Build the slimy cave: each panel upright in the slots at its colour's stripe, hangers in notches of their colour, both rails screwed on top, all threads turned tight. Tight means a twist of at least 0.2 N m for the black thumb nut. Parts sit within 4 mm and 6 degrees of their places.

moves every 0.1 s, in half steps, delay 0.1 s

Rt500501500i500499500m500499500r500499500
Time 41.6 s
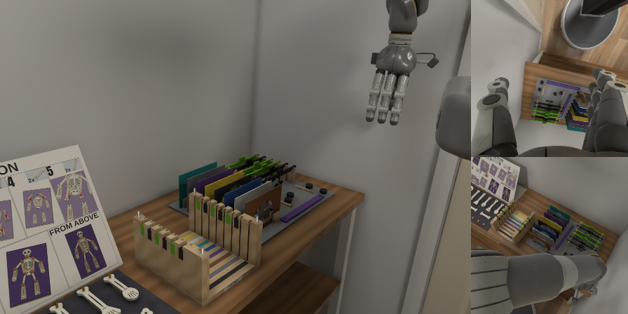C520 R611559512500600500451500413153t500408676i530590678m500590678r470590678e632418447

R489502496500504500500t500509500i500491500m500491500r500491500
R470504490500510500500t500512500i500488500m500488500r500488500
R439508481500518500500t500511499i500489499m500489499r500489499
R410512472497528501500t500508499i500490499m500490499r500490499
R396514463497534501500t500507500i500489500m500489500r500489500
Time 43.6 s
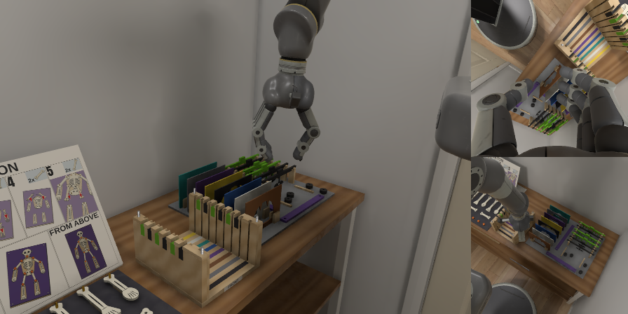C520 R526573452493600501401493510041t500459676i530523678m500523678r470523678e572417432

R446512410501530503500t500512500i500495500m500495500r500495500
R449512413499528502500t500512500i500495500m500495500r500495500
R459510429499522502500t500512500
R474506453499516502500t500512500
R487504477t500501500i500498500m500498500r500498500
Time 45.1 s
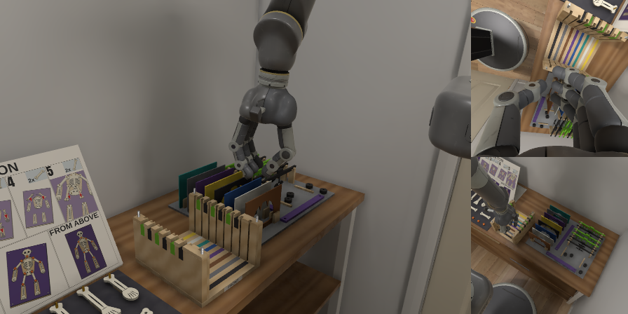C520 R521576446493600504412491547009t500482676i530514678m500514678r470514678e563418424

R501500503500502500500 B500500431
B500500428
B500500428
B500500432
B500500438
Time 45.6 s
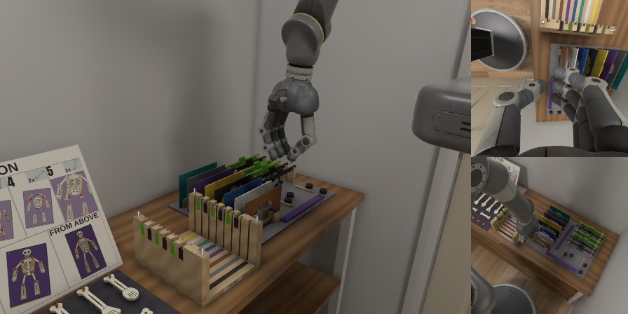C520 R539576470494600506427492567009t500482676i530514678m500514678r470514678e575418439

B500500447
B500500458
R499500497 B500500472
B500500487
R497500497500498500500 B505500504
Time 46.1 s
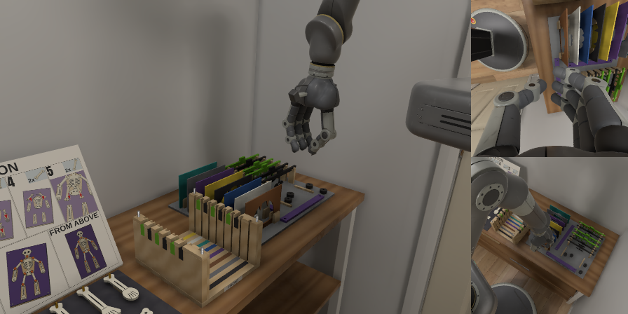C520 R551576481495600507437492577009t500482676i530514678m500514678r470514678e583418445

B516500524
B528501541
R494502504 B534502551
B534502549
B526501537
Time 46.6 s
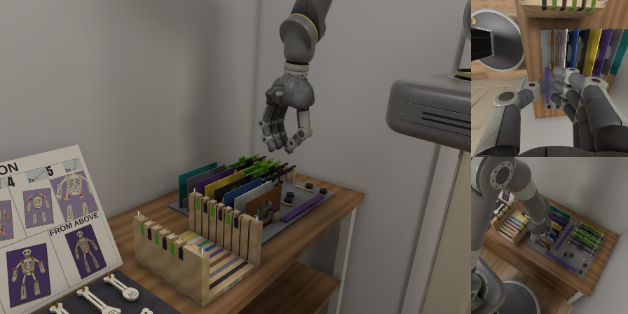C520 R529577481494600506426492566009t500482676i530514678m500514678r470514678e567418450

B514500519
hold
R506498500
hold
hold
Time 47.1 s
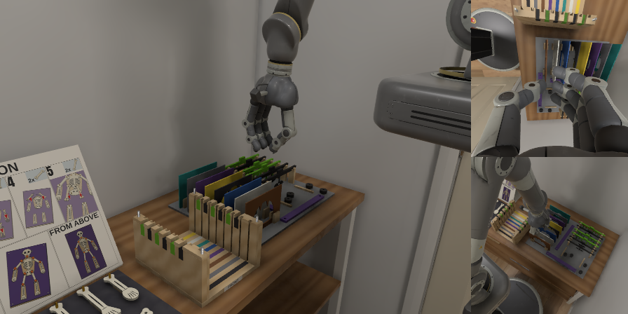C520 R525576480494600506424492564009t500482676i530514678m500514678r470514678e563418451

hold
R500504500
R503516499e500518500
R500532500e501534498
R500546500e497544501
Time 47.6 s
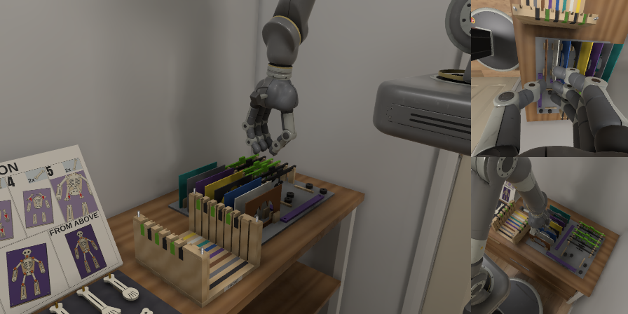C520 R525582480494600505424492564009t500482676i530514678m500514678r470514678e563422451

R500550500e494546504
R500548500e494546504
R500542500e499542502
R500538500e503538499
R502538501e501540498
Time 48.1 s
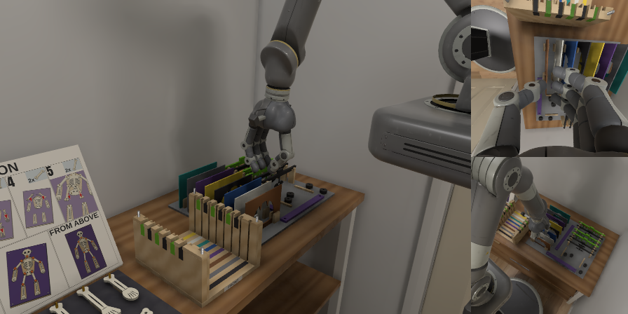C520 R525593480494600505423492564009t500482676i530514678m500514678r470514678e562434452

R502540501e501540498
R500540500e503540499
R501538498e503540499
R501530498e506534496
R500518500e508522494
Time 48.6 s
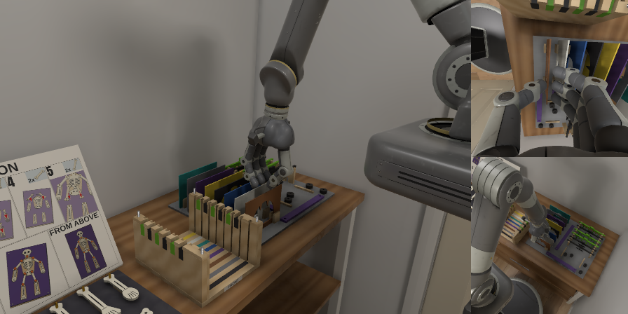C520 R525603480494600505423492564009t500482676i530514678m500514678r470514678e562445451

hold
hold
hold
hold
hold
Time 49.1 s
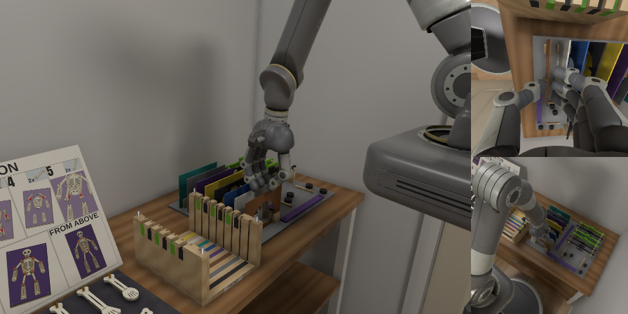C520 R525604480494600505424492564009t500482676i530514678m500514678r470514678e563446451

R498508499503500503500
R499516497504502506500
R501524498
R500526500501500503500
R500524500
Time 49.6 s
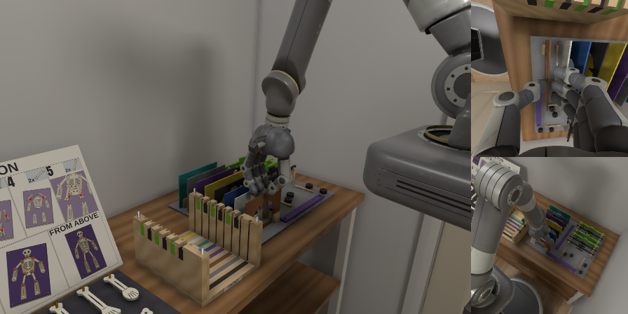C520 R525609480491599508424488564009t500482676i530515678m500514678r470514678e560448453

R500520500
R501512498
hold
hold
Rt500504500i500497500m500497500r500497500
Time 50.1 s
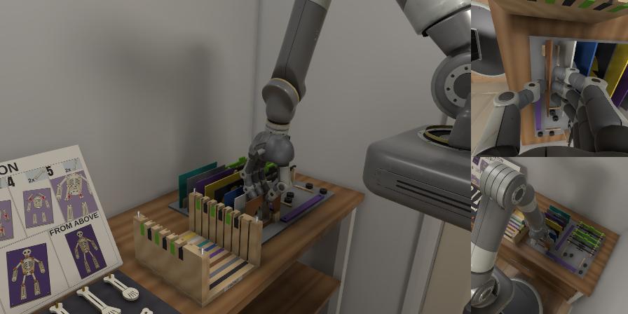C520 R525611480490599508424488564009t500482676i530514678m500514678r470514678e558450454

Ri500496500m500496500r500496500
R500502500t500505500i500496500m500496500r500496500
Rt500505500i500496500m500496500r500496500
Rt500505500i500496500m500496500r500496500
Rt500502499i500499500m500499500r500499500
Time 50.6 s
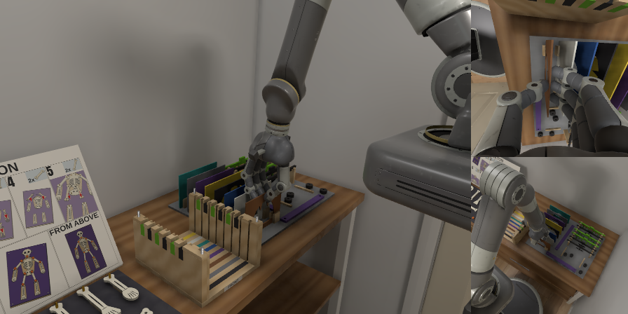C520 R525612480490599508424488564000t500487676i530510678m500510678r470510678e558450454

Rt500507496i500497498m500497498r500497498
Rt500512494i500495497m500495497r500494497
Rt500513494i500494497m500494497
Rt500513494i500493497m500493497r500493497
hold
hold
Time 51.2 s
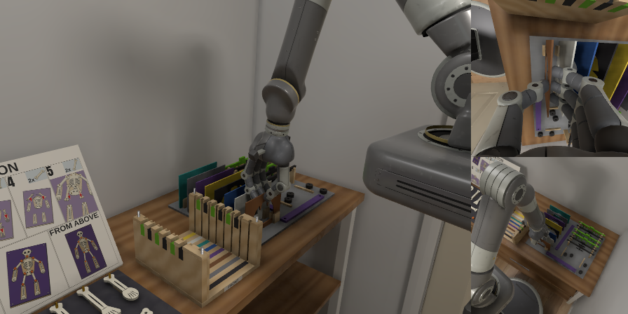C520 R525612480490599508424488564000t500488675i530510677m500510677r470510677e558450454

R499474502
R500446500
R501418498
R501402498
R499392502
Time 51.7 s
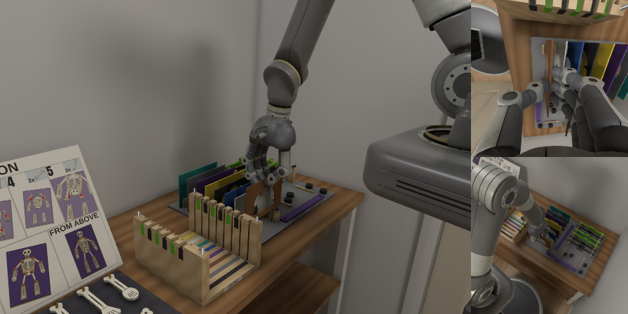C520 R525592480490599508424487564000t500488675i530510677m500510677r470510677e570440445

R498396499
R491410490
R480430477
R460460451
R442486428499500497500
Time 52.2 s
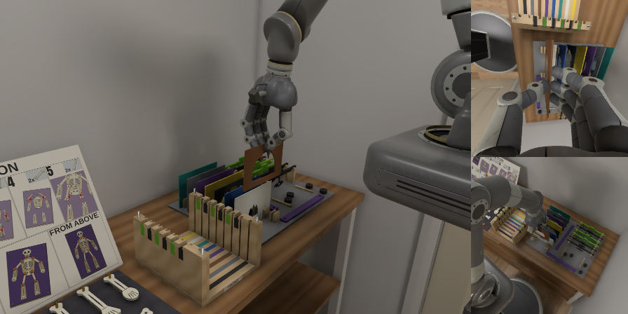C520 R520574474490599508424487564000t500488675i530510677m500510677r470510677e582432432

R433498416
R430500413
R433500412500502500500
R435500412
R434500414
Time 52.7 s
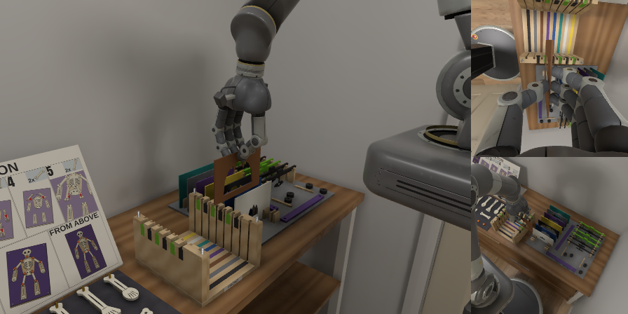C520 R502574450492599508425488565000t500488675i530510677m500510677r470510677e573433426

R436502419498500499500
R450512435
R465522454
R482530477
R496532494
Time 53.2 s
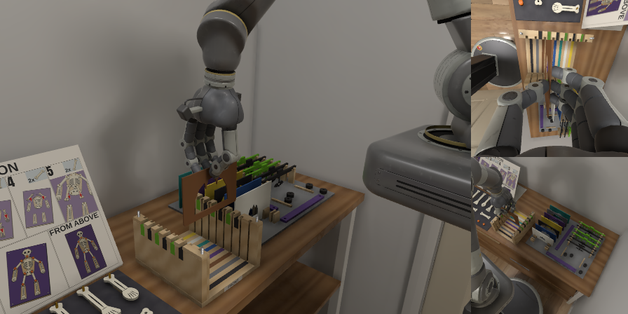C520 R490578435493599508425489565000t500488675i530510677m500510677r470510677e563437424

R502520501
hold
hold
hold
R499500502
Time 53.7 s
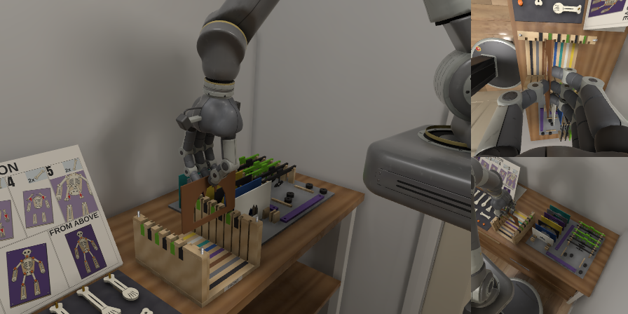C520 R490581435492599507425489565000t500488675i530510677m500510677r470510677e561438424

hold
hold
hold
R502504494501498503500
R505508491503496505500
R504510493503498503500
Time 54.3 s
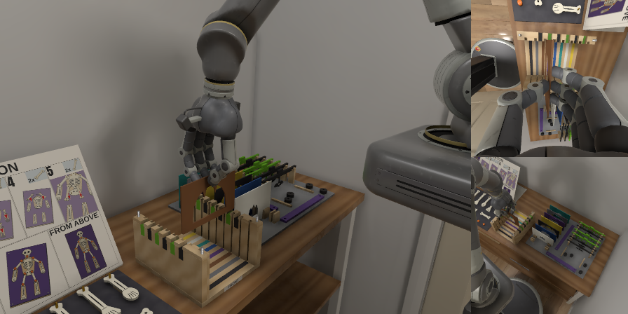C520 R490581434491599508424488564000t500488675i530510677m500510677r470510677e562438423

R501512498
R500514500
R500512500
R502506501
hold
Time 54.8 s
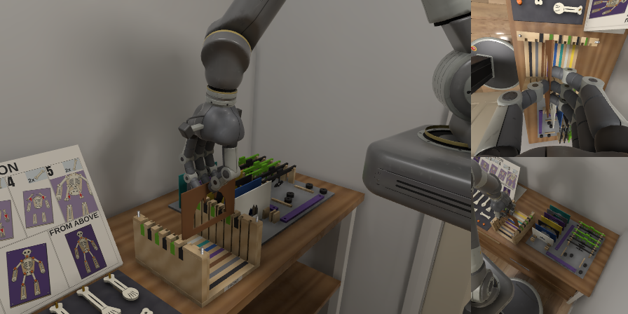C520 R491585434490599509424486564000t500488675i530510677m500510677r470509677e560439423

hold
hold
R500520500
R500542500
R500566500
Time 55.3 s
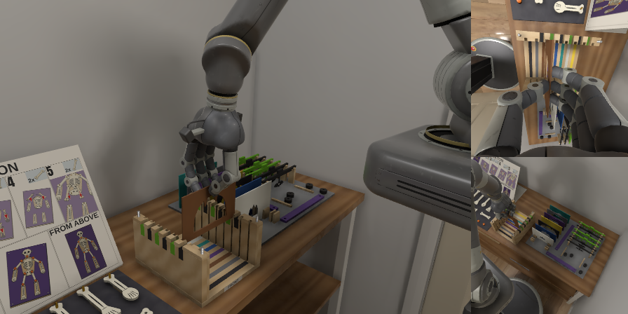C520 R491589434490599509424487564000t500488675i530510677m500510677r470509677e556441423

R500582500
R500582500
R500568500
R502548501
R502530501
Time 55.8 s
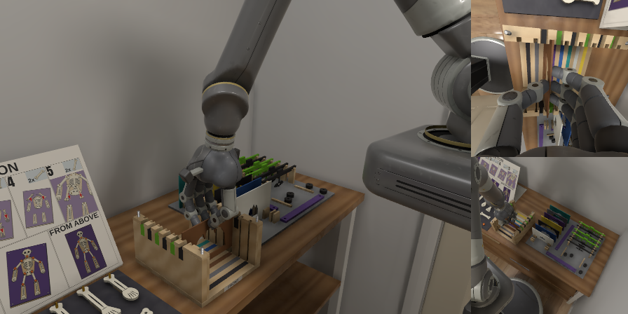C520 R491609434490599509424487564000t500488675i530510677m500510677r470509677e542451423

R500514500
R500504500
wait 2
Rt500509496i500495498m500495498r500495498
Rt500503499i500498500m500498500r500498500
Rt500499500i500501500m500501500r500501500
Rt500498500i500502500m500502500r500502500
Rt500497500i500503500m500503500r500503500
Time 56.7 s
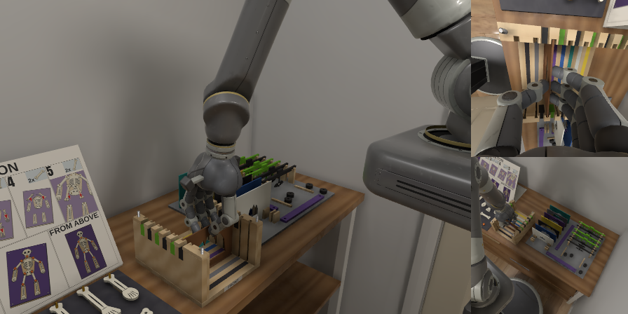C520 R491610434490599509424486564001t500487676i530511678m500511678r470511678e540453423

hold
Ri500501500
Ri500501500m500501500r500502500
Rt500499500i500501500m500501500
R500498500t500498500m500501500
Ri500501500m500501500r500501500
Rm500501500
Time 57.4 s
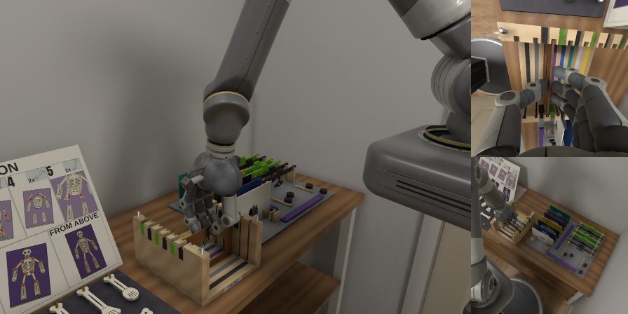C520 R491610434490599509424486564007t500484676i530514678m500514678r470514678e540452423

hold
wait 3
R500478500
R501456503
R508444513
R519448532
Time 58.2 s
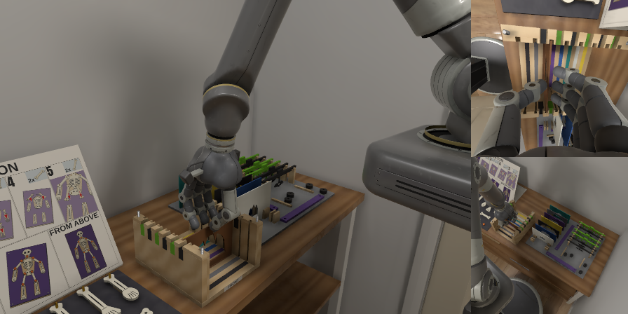C520 R491604434489599509424486564009t500483676i530515678m500515678r470515678e547447424

R533466560
R544488582
R550498595
R550500597
R550500595
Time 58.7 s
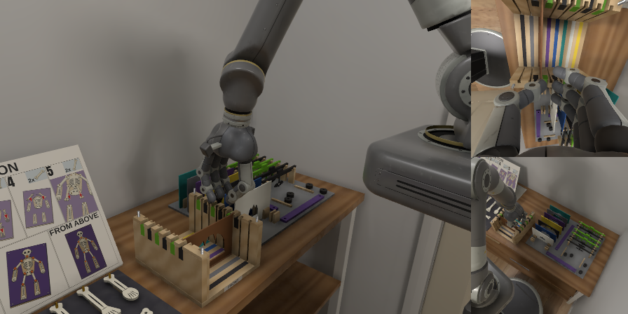C520 R501598454490599509424486564009t500483676i530515678m500515678r470515678e557443437

R552500596
R552500596499500497500
R551502593
R541510577
R530520556500502500500
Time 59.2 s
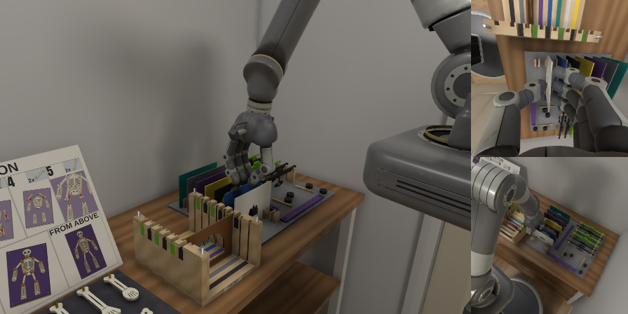C520 R515598480491599508424488564009t500483676i530515678m500515678r470515678e566445452

R515526530
R505528510
R502518501
R500506500
hold
